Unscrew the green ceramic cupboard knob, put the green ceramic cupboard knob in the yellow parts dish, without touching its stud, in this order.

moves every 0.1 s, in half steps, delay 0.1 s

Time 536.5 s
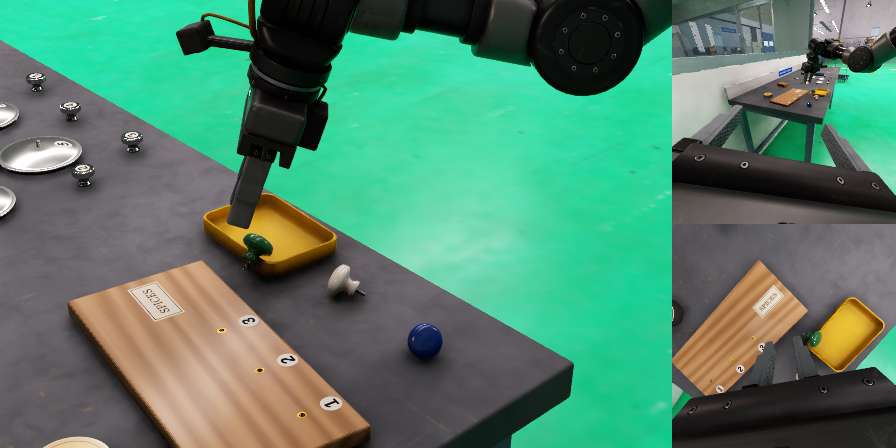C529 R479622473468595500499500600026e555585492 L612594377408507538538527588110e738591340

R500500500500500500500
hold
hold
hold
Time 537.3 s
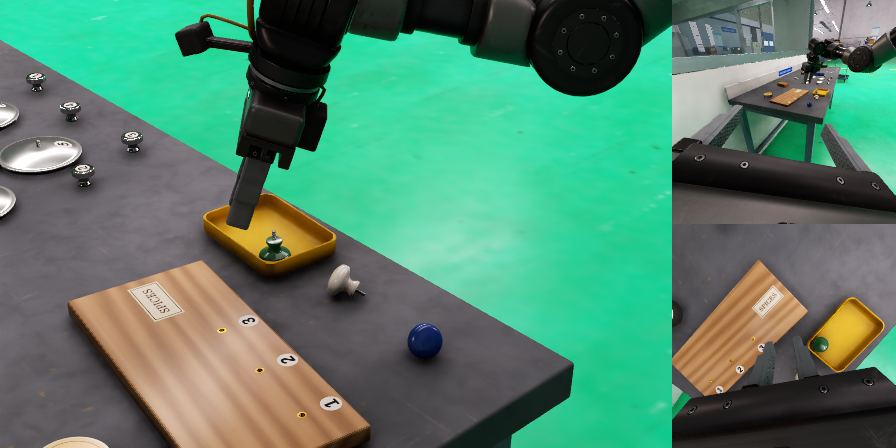C529 R478622473468595500499500600026e555585492 L611594377408507538538526588110e738591340

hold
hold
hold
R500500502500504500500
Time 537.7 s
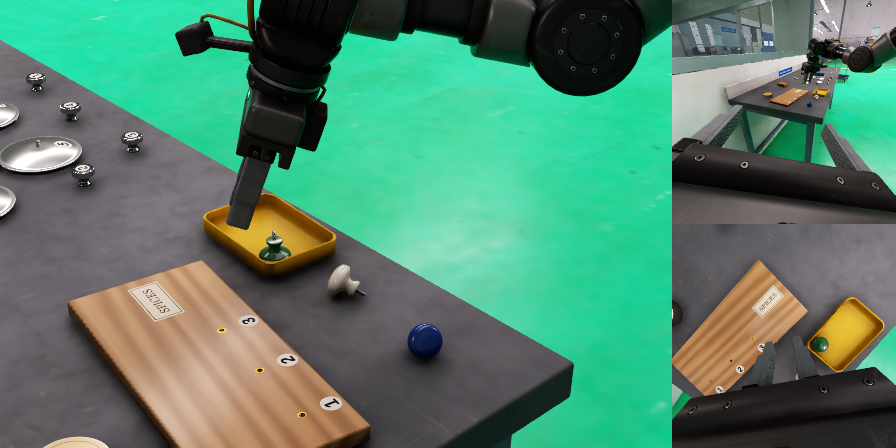C529 R478622473468595500499500600026e555585492 L611594377408507538538526588110e738591340

R502500504498510498500
R503500510496520496500e511512489
R505500514496528496503e517518487
R506500520494540495500e521522490
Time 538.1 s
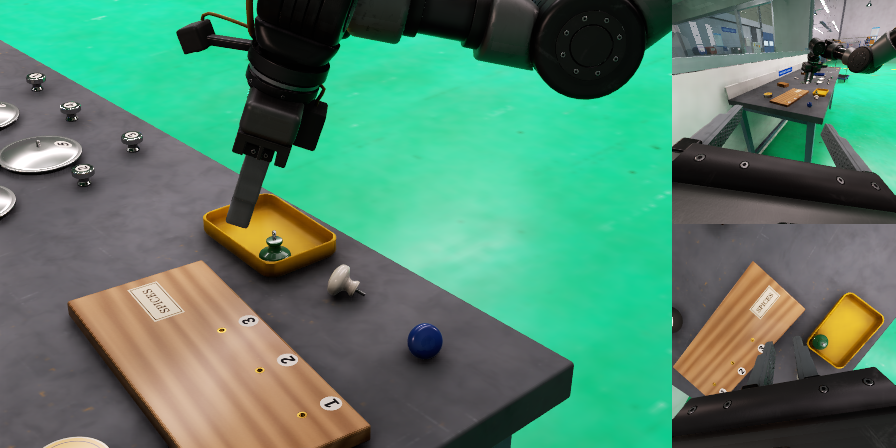C529 R479622475469595501508502600026e556586491 L611594377408507538538526588110e738591340

R508502523493550493500e517516492
R510502527491560491500e512512497
R511502531491566491500e506506499
R511502531489568491500
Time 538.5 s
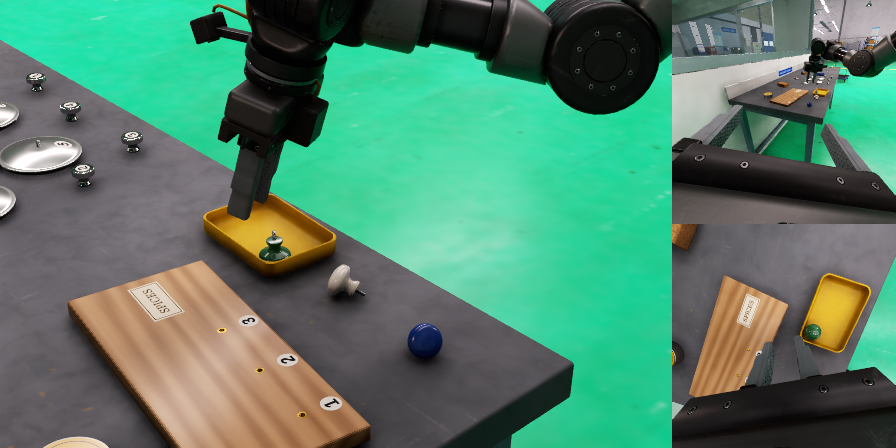C529 R480622479475597505540505592029e559589490 L611594377408507538538526588110e738591340

R511504531489568491504
R513506529489568491500
R513506529489568491500
R513508529489568491500
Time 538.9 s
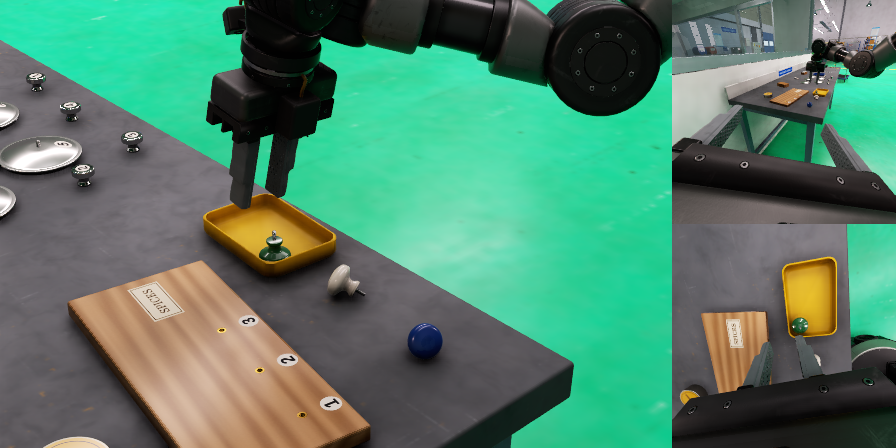C529 R482623485484598507576508565033e559590490 L611594377408507538538526588110e738591340

R511510529489568489503
R510514527489568489500
R510516527489566489500
R510526527491564491500
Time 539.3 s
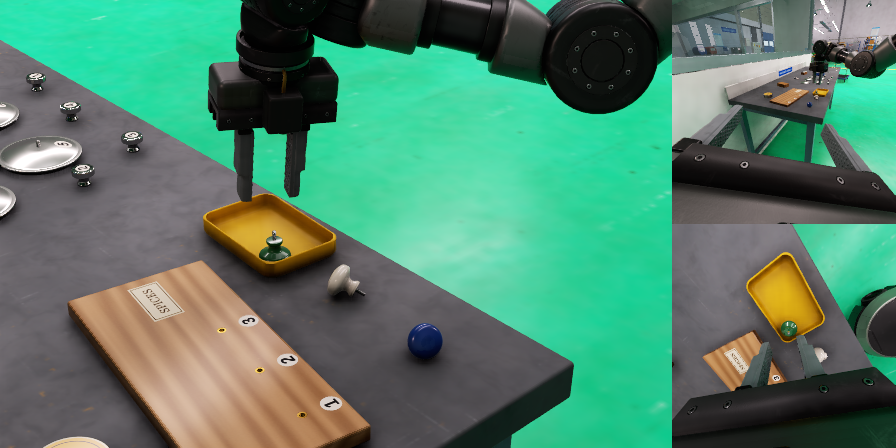C529 R485625490493600505597505525036e559590492 L611594377408507538538526588110e738591340

R510534525491560491500
R508544517494546495500
R505546510496528496500
R502540504
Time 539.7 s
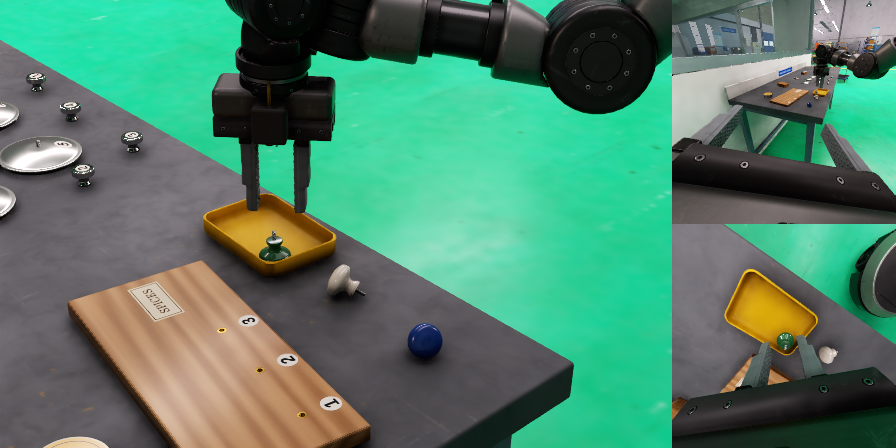C529 R486632494500600500599500490036e560591495 L611594377408507538538526588110e738591340

R500532502
R500522500
R500514500
R500506500
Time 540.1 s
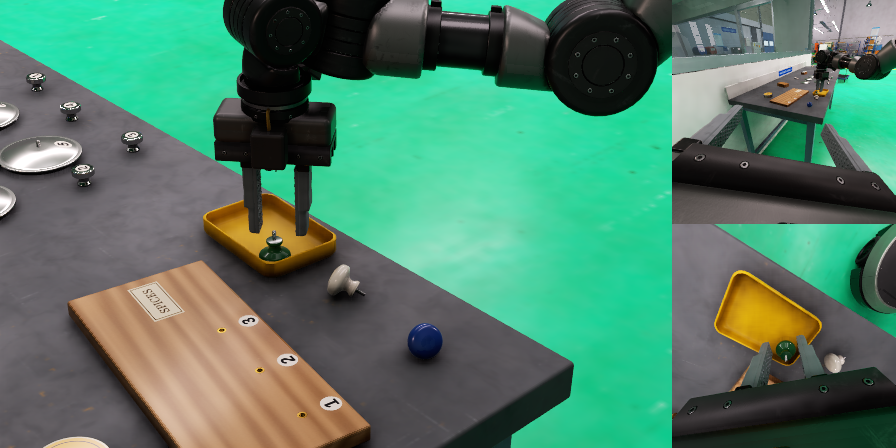C529 R486638494500600500599500487036e561592497 L611594377408507538538526588110e738591340

hold
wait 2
R500502500
R500506500
R500514500
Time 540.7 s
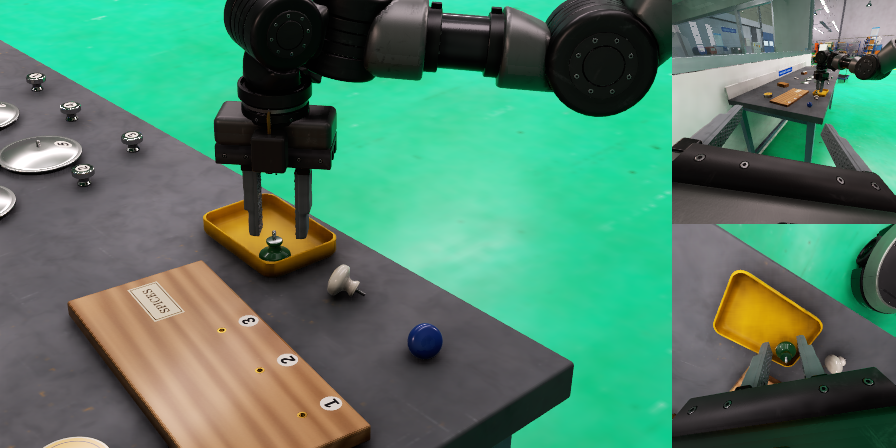C529 R486639494500600500599500488036e561592498 L611594377408507538538526588110e738591340

R498518500
R498520498
R497520494
R499516490
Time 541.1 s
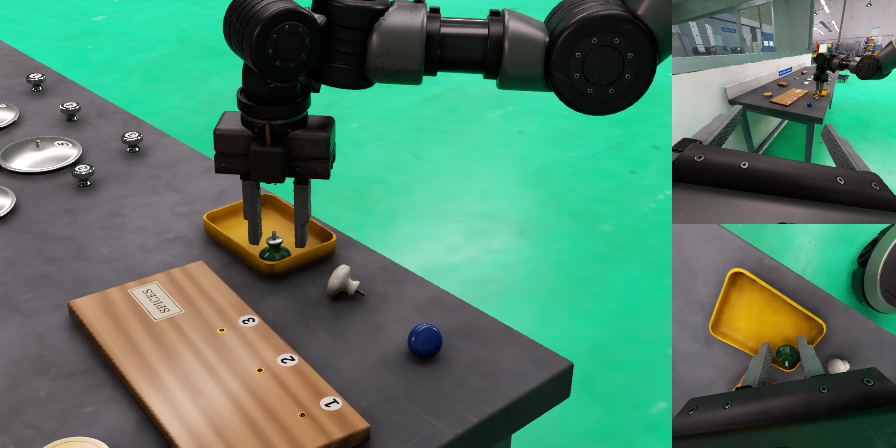C529 R486641494500600500599500488036e561592499 L611594377408507538538526588110e738591340

R499510486
R499504488
R499502490
hold
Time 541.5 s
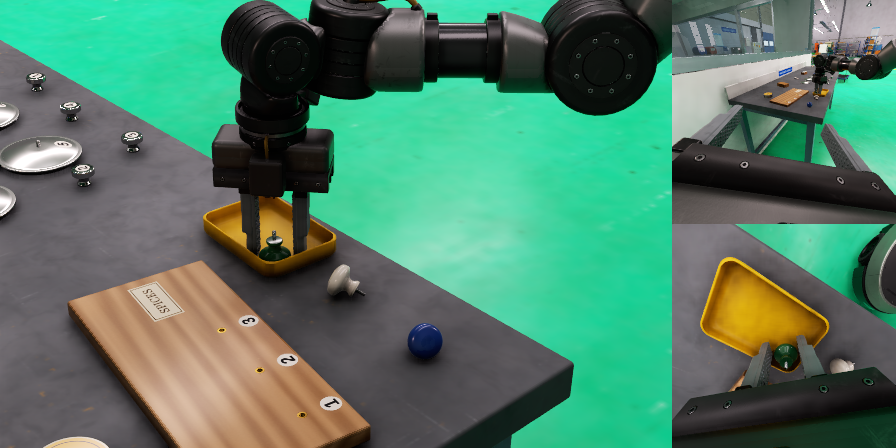C529 R486644492500600500599500488036e561592499 L611594377408507538538526588110e738591340

hold
R500498500500500500497
R500498500500500500493
hold
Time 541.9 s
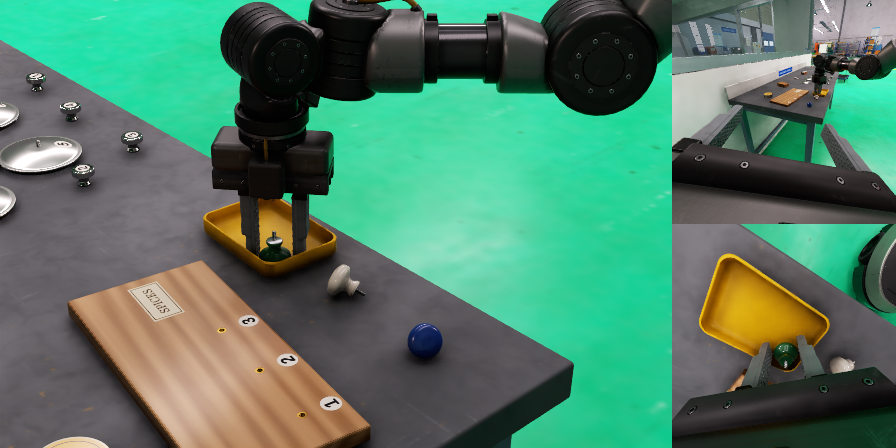C529 R486644492500600500599500488031e561592498 L611594377408507538538526588110e738591340

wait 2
R500496500
R500490502
R500484504
R503480506
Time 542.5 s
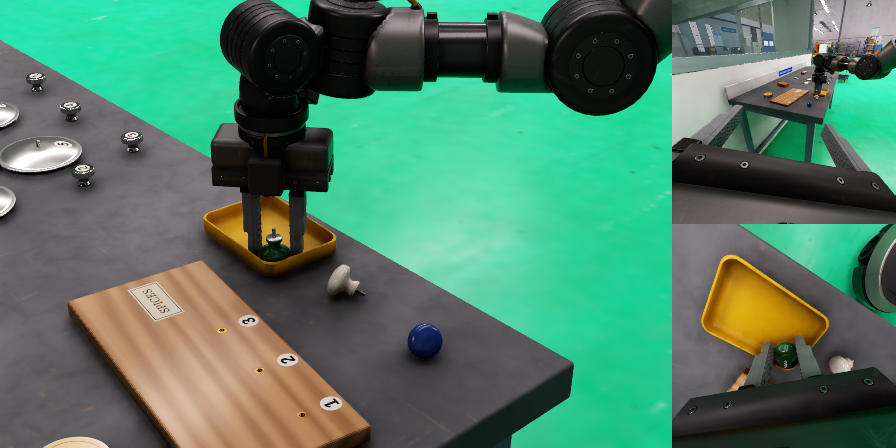C529 R486643492500600500599500488031e561592498 L611594377408507538538526588110e738591340

R503478508
R501480510
R501488508
R501494506
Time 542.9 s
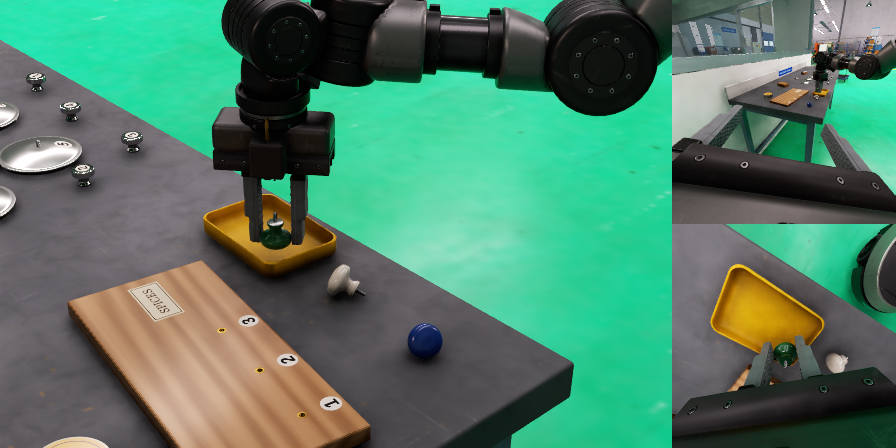C529 R486639493500600500599500488031e561592498 L611594377408507538538526588110e738591340

hold
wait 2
R498500504
R495500512
R492502523
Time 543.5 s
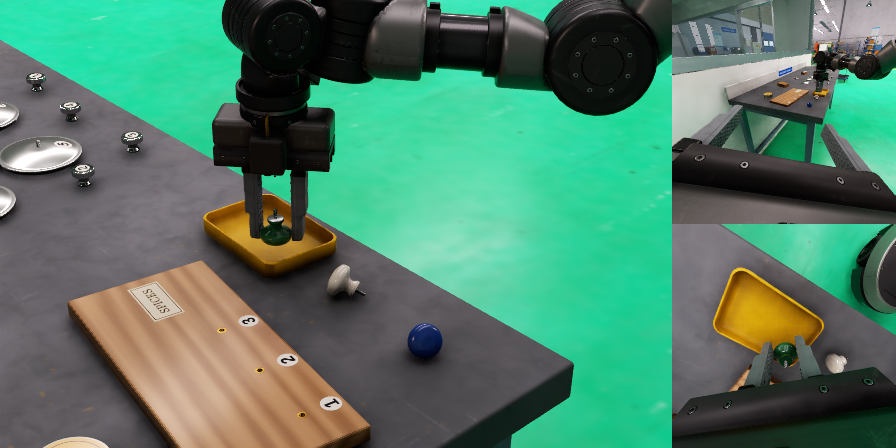C529 R486639494500600500599500488031e561592498 L611594377408507538538526588110e738591340

R491504531
R489510533
R491514531
R492518521
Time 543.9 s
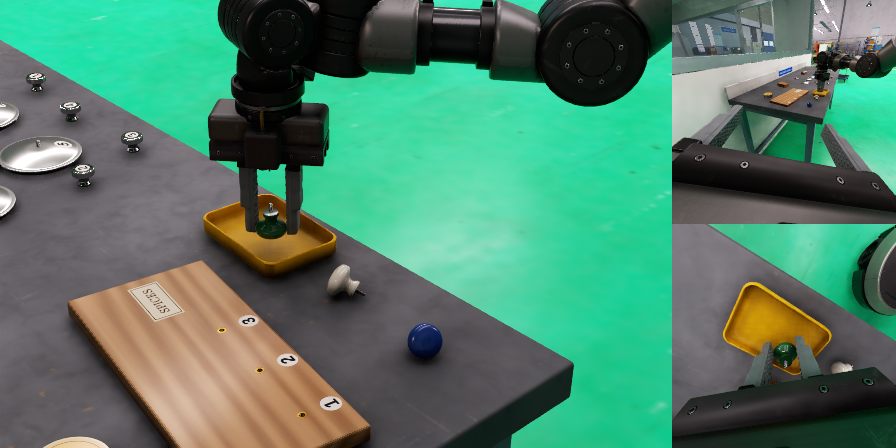C529 R484640499500600500599500488031e560591501 L611594377408507538538526588110e738591340

R497520512
R499516506
R500510502
hold
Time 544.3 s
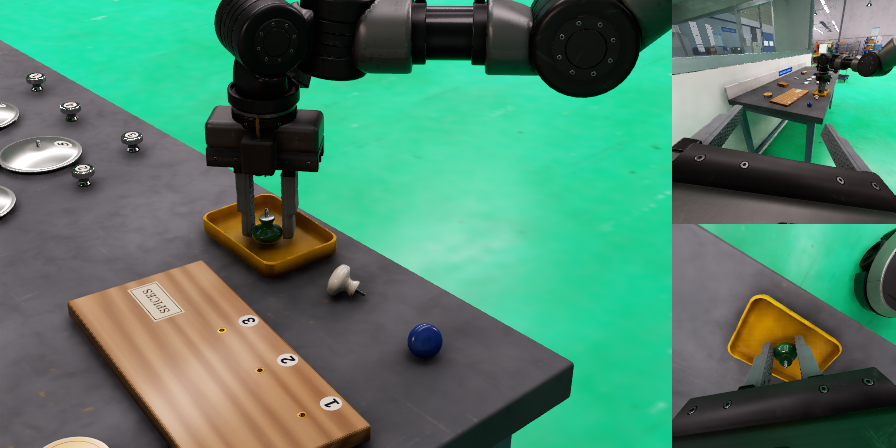C529 R483643502500600500599500488031e559590504 L611594377408507538538526588110e738591340

hold
hold
R500500500500500500515
hold
hold
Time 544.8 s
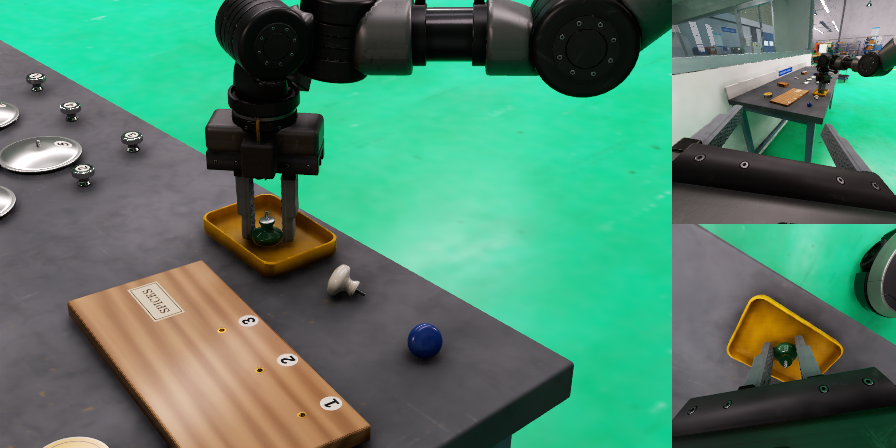C529 R483644502500600500599500488031e559590504 L611594377408507538538526588110e738591340

hold
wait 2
R500498500
R500488500
R500472500500500500503
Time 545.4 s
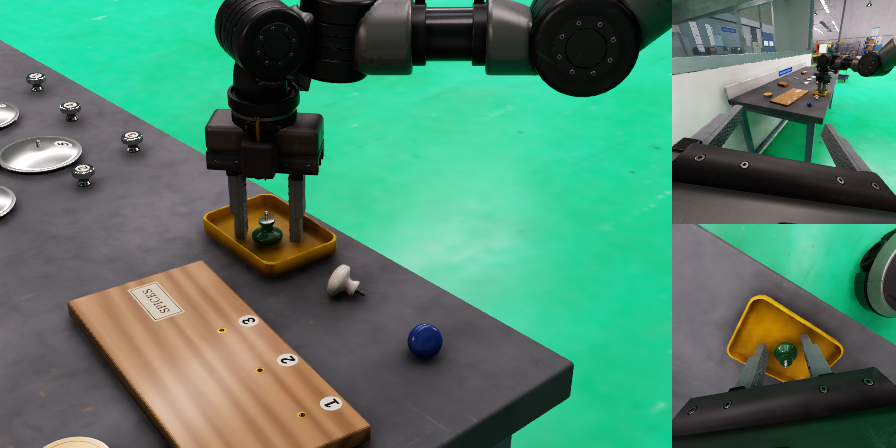C529 R483644502500600500599500488046e559590504 L611594377408507538538526588110e738591340

R500446500500500504500
R498426498499500508507
R496412498500500520500
R492412499499500530504
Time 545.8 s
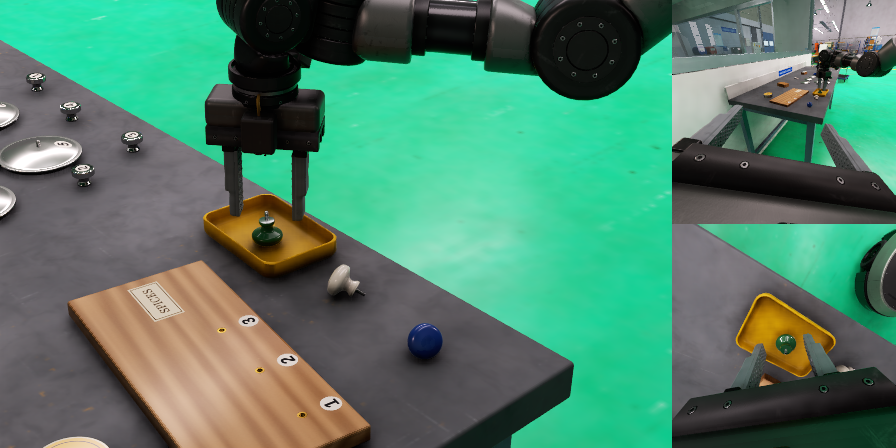C529 R483635502497600500599503488053e559590502 L611594377408507538538526588110e738591340

R492422501501500538500
R490434501499500540500
R490446501499500540500
R492456501499500536503
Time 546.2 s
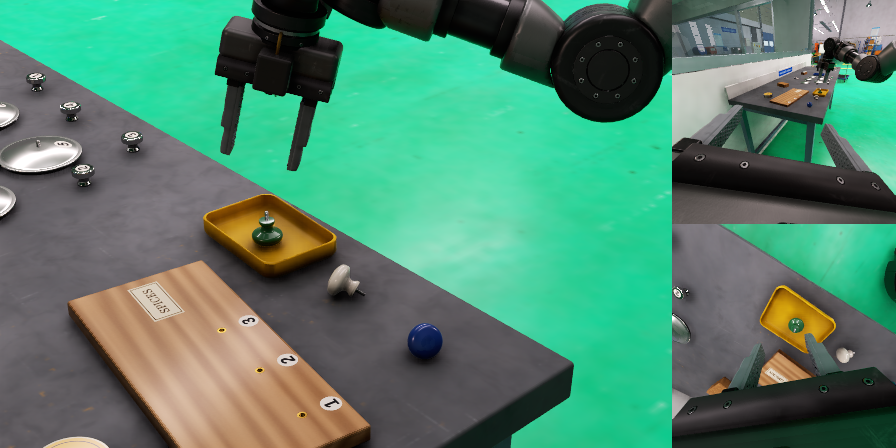C529 R481620502475597500596524488057e564595497 L611594377408507538538526588110e738591340

R494468501500500528500
R496480500502500518500
hold
hold
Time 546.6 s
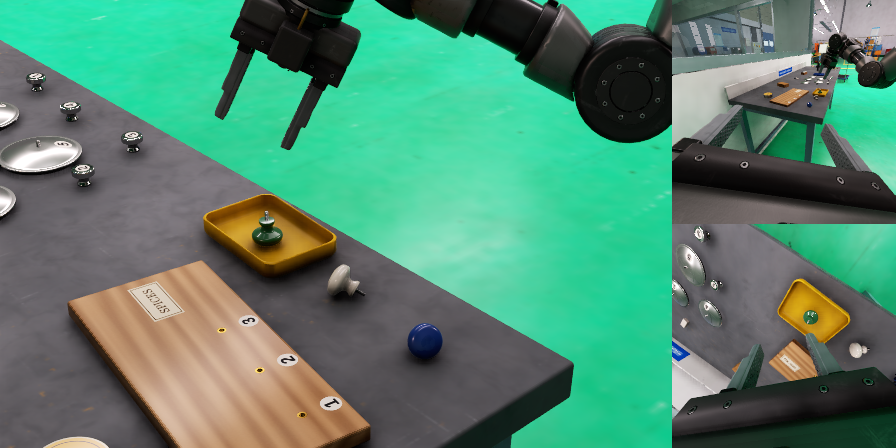C529 R480613502457591500590542488060e569599496 L611594377408507538538526588110e738591340

hold
hold
hold
hold
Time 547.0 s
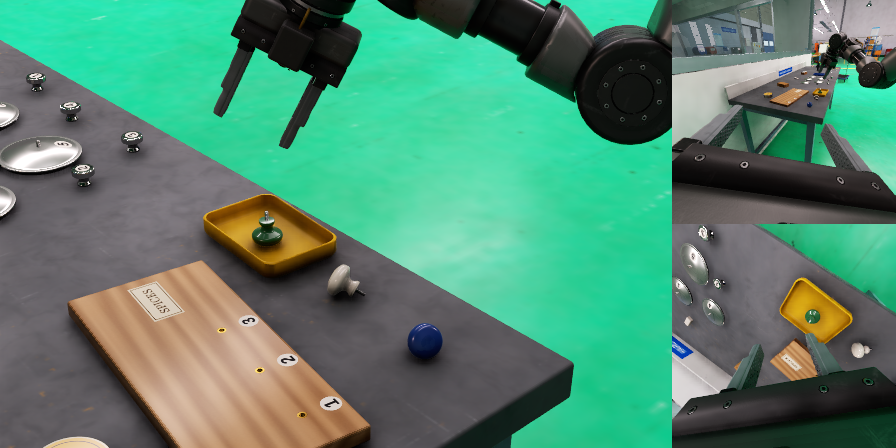C529 R480613502457590500589543488060e569599496 L611594377408507538538526588110e738591340

hold
hold
hold
hold
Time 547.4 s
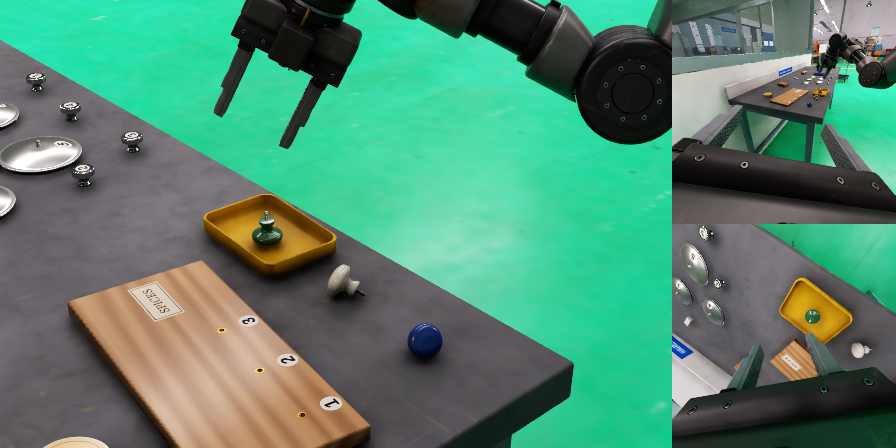C529 R480613502457590500589543488060e569599496 L611594377408507538538526588110e738591340

done
